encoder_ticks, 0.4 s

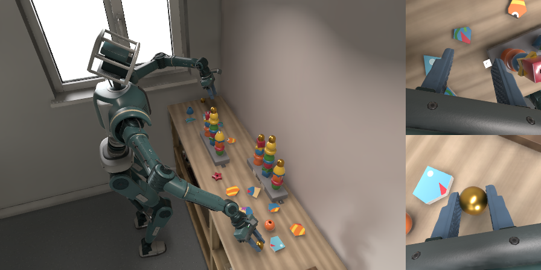R joints 63 79 -94 60 -121 27 60, 451 -759 63, 45 -53 -72, -76 -65 0, 32. L joints 93 37 -84 87 -93 78 15, 570 141 250, 27 -20 -94, -58 -81 0, 49. Torso joints 415. Base. Camera 59 -1300 1166, 22 75 -63, 95 -31 -3
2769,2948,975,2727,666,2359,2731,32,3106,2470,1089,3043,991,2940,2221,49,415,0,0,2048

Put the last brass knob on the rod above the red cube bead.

2789,3063,1020,3042,515,2473,2838,0,3066,2559,1062,3114,851,2871,2477,49,415,0,0,2048
